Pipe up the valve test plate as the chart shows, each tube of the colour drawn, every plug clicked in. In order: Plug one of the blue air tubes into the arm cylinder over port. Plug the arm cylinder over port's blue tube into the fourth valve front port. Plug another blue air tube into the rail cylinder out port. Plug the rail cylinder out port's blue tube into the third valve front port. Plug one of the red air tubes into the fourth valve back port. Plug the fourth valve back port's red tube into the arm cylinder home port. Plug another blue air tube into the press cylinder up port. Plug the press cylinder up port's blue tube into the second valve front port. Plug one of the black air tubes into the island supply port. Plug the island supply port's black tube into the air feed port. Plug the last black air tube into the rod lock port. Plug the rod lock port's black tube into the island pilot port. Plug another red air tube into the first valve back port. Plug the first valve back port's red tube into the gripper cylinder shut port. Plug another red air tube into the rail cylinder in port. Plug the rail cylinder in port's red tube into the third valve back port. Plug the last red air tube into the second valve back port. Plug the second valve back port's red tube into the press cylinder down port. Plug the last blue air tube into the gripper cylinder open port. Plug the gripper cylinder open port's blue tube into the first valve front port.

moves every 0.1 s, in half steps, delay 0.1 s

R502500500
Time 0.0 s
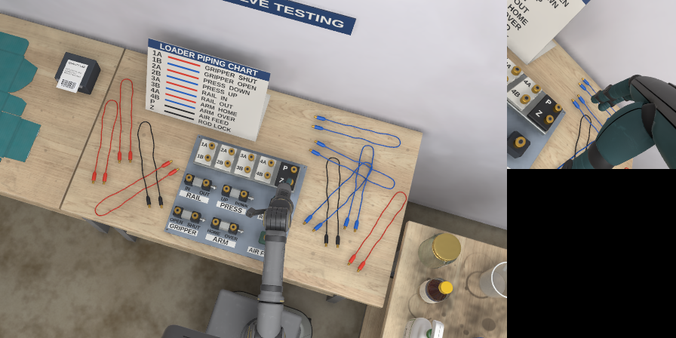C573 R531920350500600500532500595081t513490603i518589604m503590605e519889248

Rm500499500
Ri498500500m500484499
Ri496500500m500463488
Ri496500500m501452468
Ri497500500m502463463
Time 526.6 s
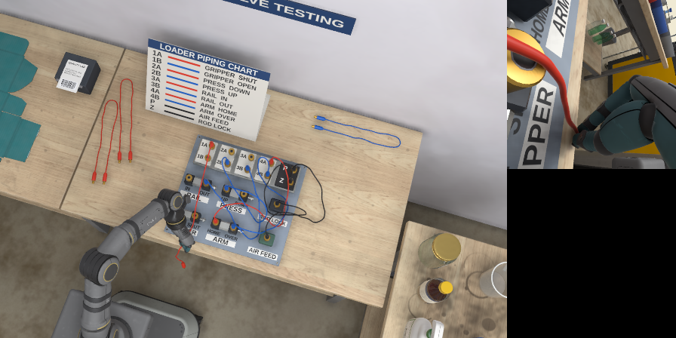C573 R452990327475595480562500422000t512531606i514542605m505536562e403911299

Rt501513496i502489496m500500497
Rt501515495i502487495
hold
Rm500500497
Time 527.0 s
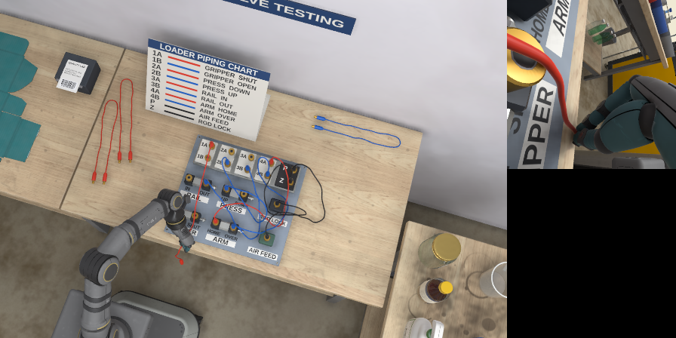C573 R452990327475595480562500422000t512534605i517540605m505536560e403911299

Rt501511497i499490496
Rt501512496m500500497
Rm500500497
Rt502510497i499492497
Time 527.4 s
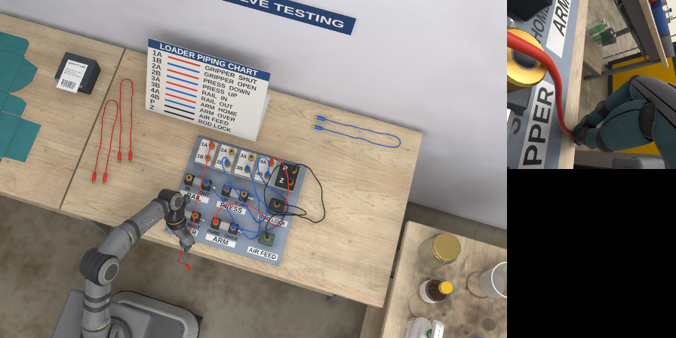C573 R452990327475595480562500422000t512534605i517539604m505537557e403911299

R500488500t502507498i499495498
R500464500m500501500
R500432500t502507498i499495498
R500398500m500500501
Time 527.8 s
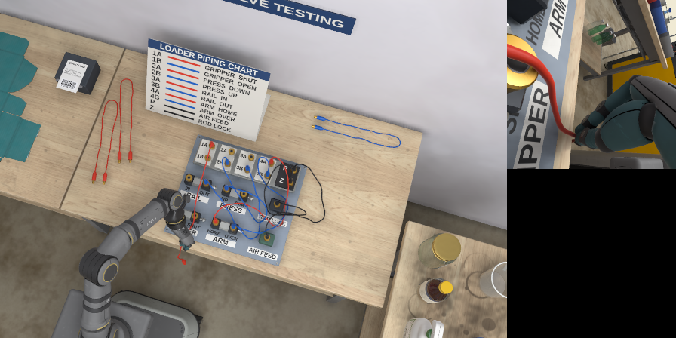C573 R452988327475595480562500422000t511534605i516539604m505537555e403911299

R500372498
R500354500m500500501
R500344500500496500500t503508498i501494498
R500338500500492498500t503509497i501493497
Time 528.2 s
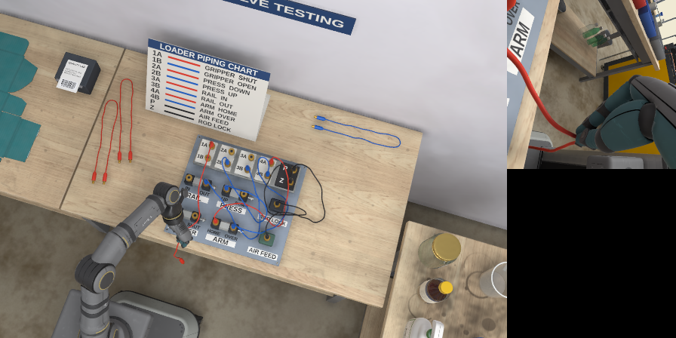C573 R452968327475595480563500422000t510533605i515539604m505537556e402905293

R497336503503480495500t503510497i501492497m500500499
R489336512508466492500t504511496i502491496m500500498
R477342527513450489500t504512496i502490496
R460352546515436487500m500500498
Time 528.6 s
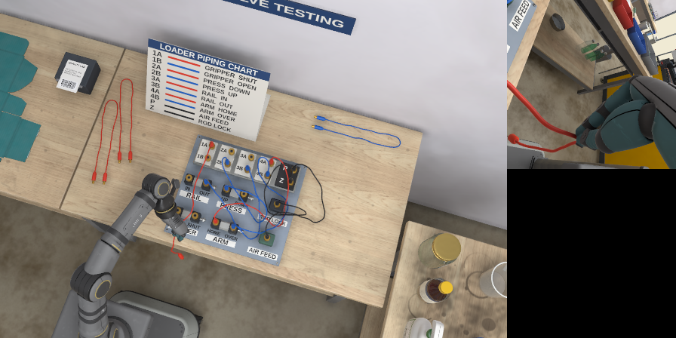C573 R452942328480596480571500430000t509533605i515537603m505537555e400900287

R445366567519428488500t505513496m500501498
R432382585521426489500
R425398597523424491500
R420414604525424492500
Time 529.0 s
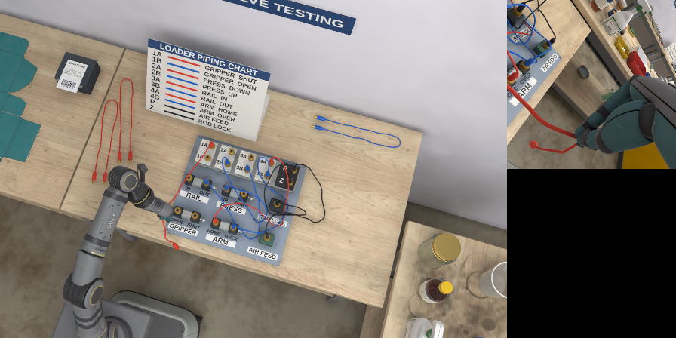C573 R443920339494599486593500462000t508534605i515536603m505538553e397897282

R416428610526422496500
R416444610527422498500
R421460609526422502500
R426476604526422504500
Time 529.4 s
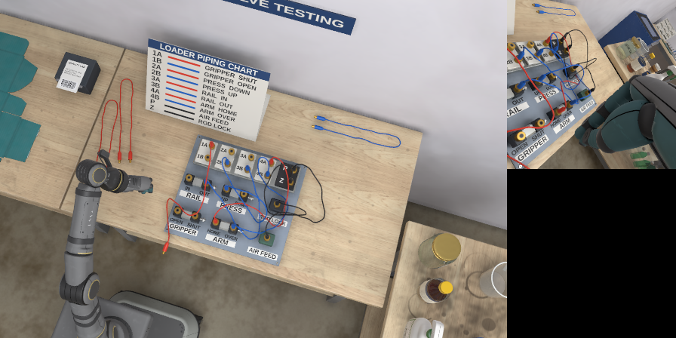C573 R430909356500600498600500505000t507536604i515536603m505538553e394898284

R434502593525424506500t506500500i499506502m500499502
R447538576524428510500m500499505
R462576555520440509500m500499507
R478606532515460508500t505506499i500499500m500499505
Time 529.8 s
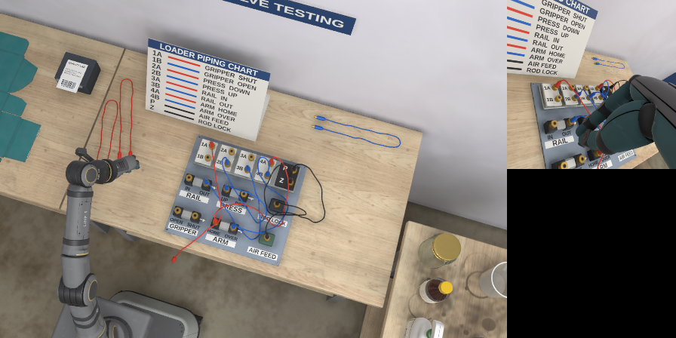C573 R419910371495599510589500545000t508535604i515539604m505537556e393897283

R490614514509478506500t505506499m500500501
R497604503t505505499
R500576498t505504499i501499500
R502544499500500500500t504501500i500502501
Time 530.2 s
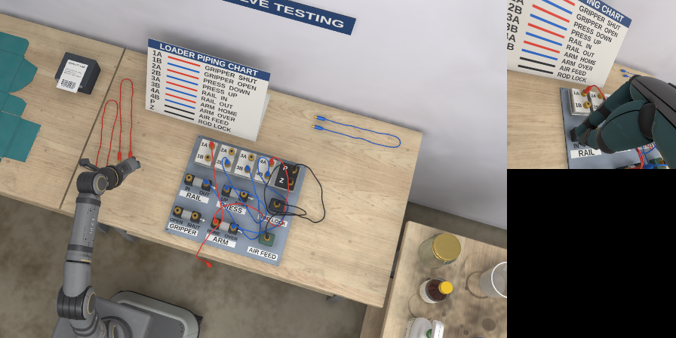C573 R417927374490599514582500557000t508536604i515539604m505537558e393893274

Rt504500500i500503501m500500502
Ri500503501
Rm500500503
R502500499t504502499i500501500
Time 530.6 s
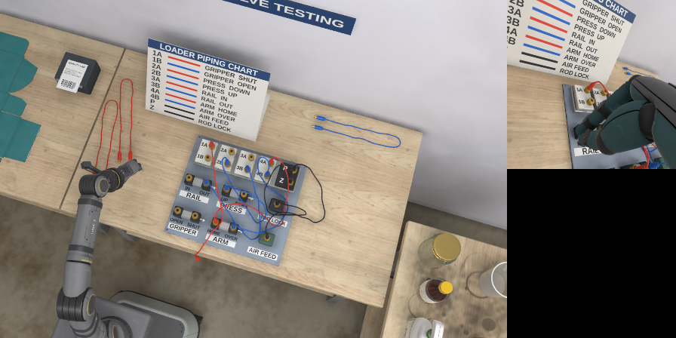C573 R417930374491599514582500557000t508535604i515541605m505537560e393892273

Rt504503499i501499499m500499500
Rm500500499
Rt503501500i500502501
hold
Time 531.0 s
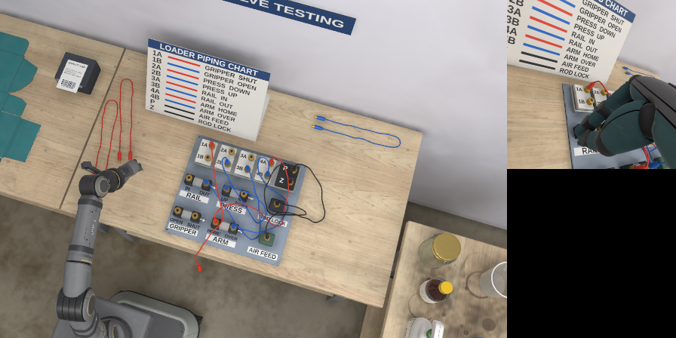C573 R417930374491599514582500557000t508535604i516539604m505536560e393892273

R504504501m500500501
R509518504t503502499i500501500
R516538510t503504499i501499499m500500499
R523558514t503503499m500500498
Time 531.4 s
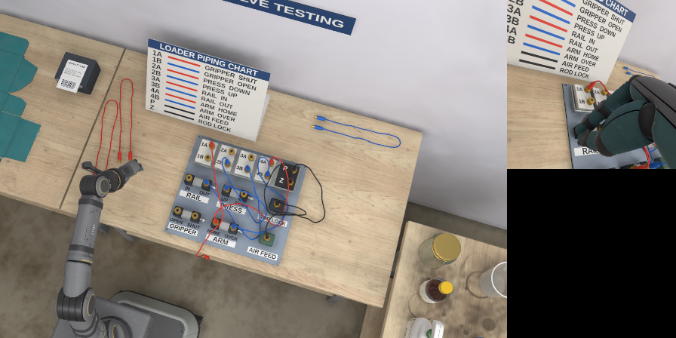C573 R418932374491599514582500557000t509535604i516540605m505537561e393892273

R528574519t503501500i500502501
R534584521m500499500
R536590523m500500501
R538594521t502503499i500500499
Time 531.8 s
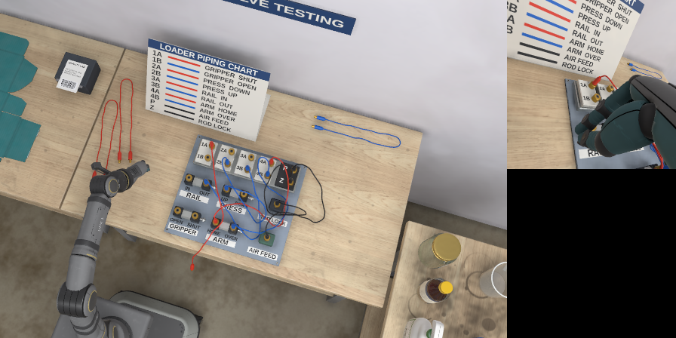C573 R422943377491599514582500557000t509535604i516541605m505536559e394894276

R538596523t502503499m500501499
R538596523m500500498
R540596524t502501500i500502501m500500499
R538596523
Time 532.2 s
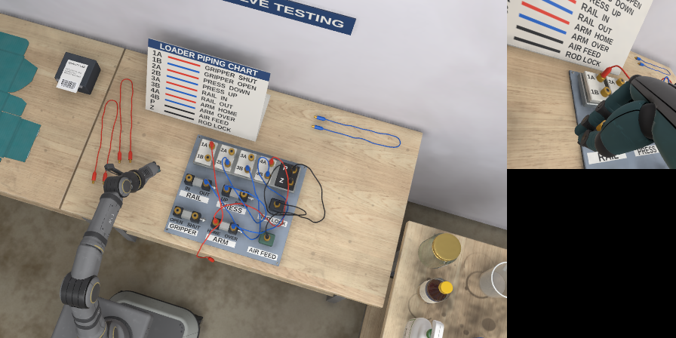C573 R428959381491599514582500557000t509535603i516539604m505537559e395897282

R538596521m500500501
R538596521t502503499i500499499
R538592521m500500499
R536588521t502503499
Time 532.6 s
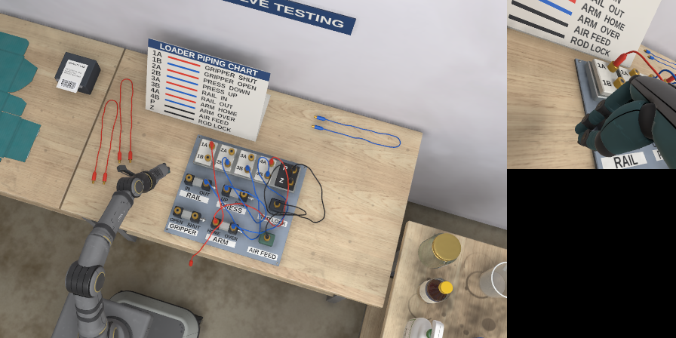C573 R433972384491599514582500557000t509535603i516541605m505537559e396902289

R530578520t502501500i500502501m500500499
R525562516m500500501
R518544510501500502500t503500500i501503501
R511526505t502495500i500506501m500500502
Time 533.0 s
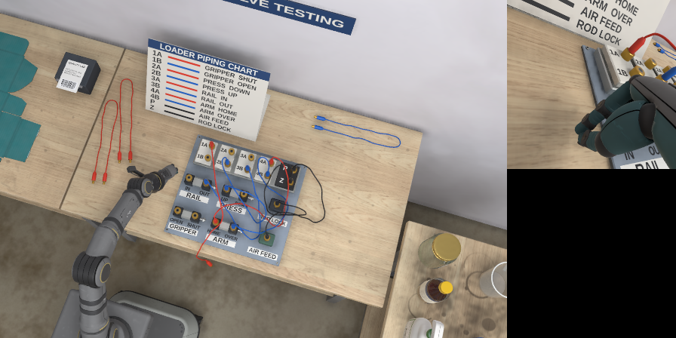C573 R438987388491599514582500557000t509535603i516541605m505537559e398908297

Rt502489500i500512501m500500503
R502502500500500500500t502486500i499517501m500500503
Rt501490501i499513500
hold
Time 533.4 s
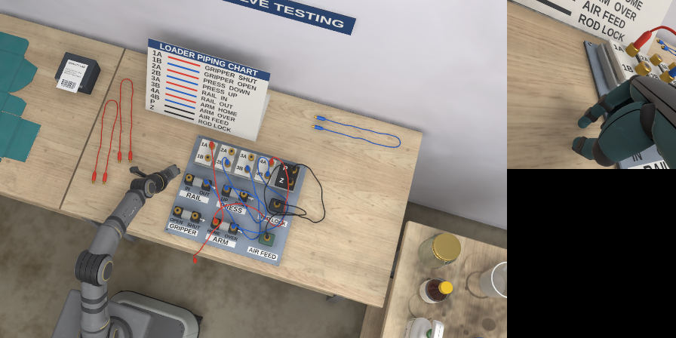C573 R439989388490598514582500557008t511524604i516553606m505537562e399909298

Ri498502500
Rt501500500
R500494500t501501500i498499499
R500480500
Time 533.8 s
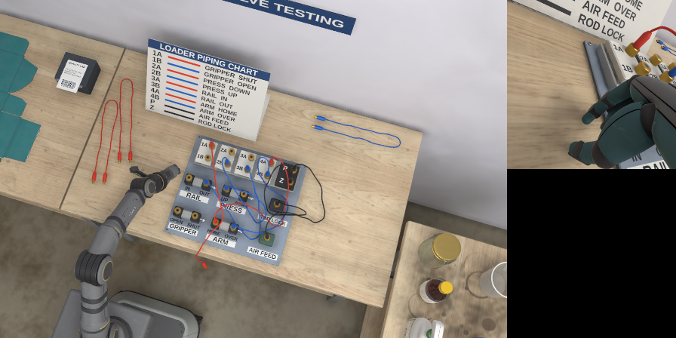C573 R439989388490599514582500557013t512521604i514557606m505537562e399910298

R500460500
R502436499t501501500i499499500
R502420499
R502410499
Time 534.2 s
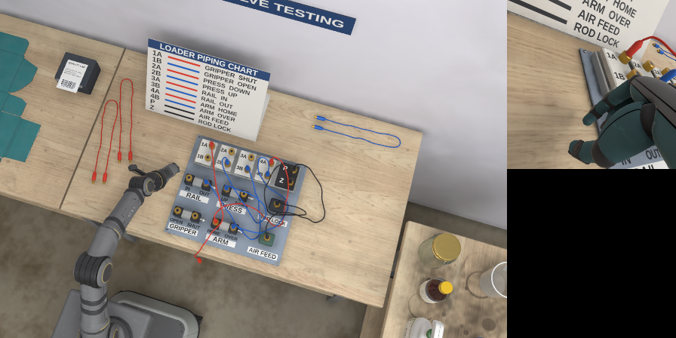C573 R439983388490599514582500557012t512522604i513556605m505537562e399908297

R502418500
R500444500
hold
hold
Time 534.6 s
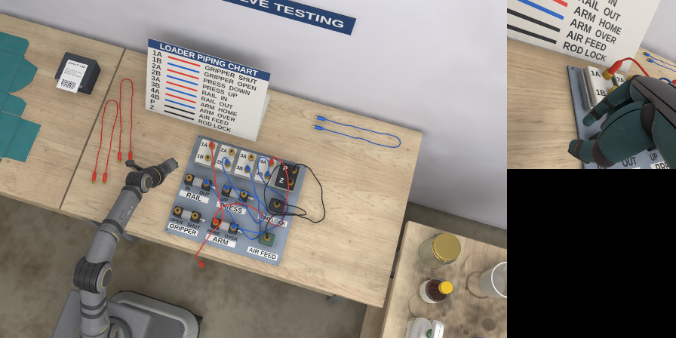C573 R439971388490598514582500557011t513523604i513555605m505537562e400904293

hold
hold
hold
hold
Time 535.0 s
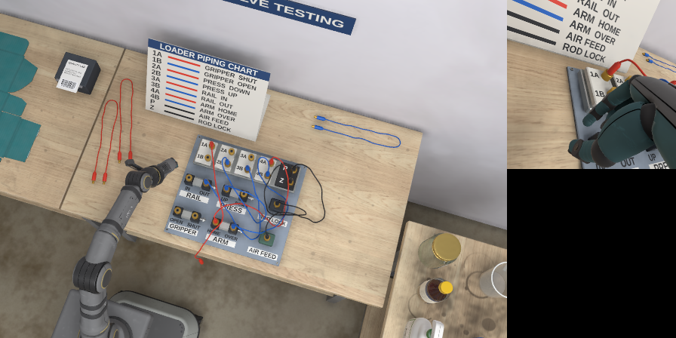C573 R439970388490599514582500557011t513523604i513555605m505537562e400904293

hold
hold
hold
hold
